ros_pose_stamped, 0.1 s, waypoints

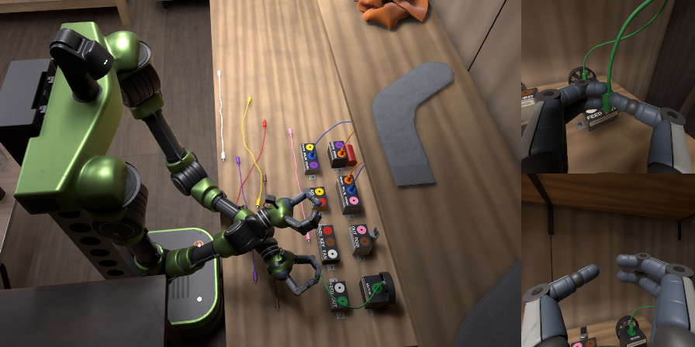R 579 -232 334, 85 -25 46, -31 -95 6, 22, tips 0 -20 130, 12 19 130, -12 19 130. L 579 -350 125, 86 -50 -2, -50 -86 -6, 3, tips 0 10 124, 12 -9 130, -12 -12 131. Base. Camera 373 -755 1284, 5 57 -82, 100 -10 0
right_pose: {position: {x: 0.5795, y: -0.2319, z: 0.3338}, orientation: {x: 0.518, y: -0.056, z: 0.840, w: 0.149}}
right_gripper: {position: 0.0216}
right_thumb: {thumb_x: 0.0000, thumb_y: -0.0200, thumb_z: 0.1296}
right_index: {index_x: 0.0115, index_y: 0.0187, index_z: 0.1305}
right_middle: {middle_x: -0.0115, middle_y: 0.0187, middle_z: 0.1304}
left_pose: {position: {x: 0.5790, y: -0.3497, z: 0.1254}, orientation: {x: 0.684, y: -0.207, z: 0.681, w: 0.161}}
left_gripper: {position: 0.0029}
left_thumb: {thumb_x: 0.0000, thumb_y: 0.0096, thumb_z: 0.1242}
left_index: {index_x: 0.0115, index_y: -0.0092, index_z: 0.1297}
left_middle: {middle_x: -0.0115, middle_y: -0.0117, middle_z: 0.1305}
base: {forward: 0.0000, left: 0.0000, turn_left: 0.000}

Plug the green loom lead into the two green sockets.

right_pose: {position: {x: 0.5794, y: -0.2319, z: 0.3335}, orientation: {x: 0.521, y: -0.056, z: 0.839, w: 0.146}}
right_gripper: {position: 0.0217}
right_thumb: {thumb_x: 0.0000, thumb_y: -0.0201, thumb_z: 0.1295}
right_index: {index_x: 0.0115, index_y: 0.0188, index_z: 0.1308}
right_middle: {middle_x: -0.0115, middle_y: 0.0185, middle_z: 0.1305}
left_pose: {position: {x: 0.5789, y: -0.3497, z: 0.1251}, orientation: {x: 0.685, y: -0.208, z: 0.680, w: 0.157}}
left_gripper: {position: 0.0000}
left_thumb: {thumb_x: 0.0000, thumb_y: -0.0103, thumb_z: 0.1088}
left_index: {index_x: 0.0115, index_y: 0.0100, index_z: 0.1164}
left_middle: {middle_x: -0.0115, middle_y: 0.0094, middle_z: 0.1164}
base: {forward: 0.0000, left: -0.0002, turn_left: 0.000}
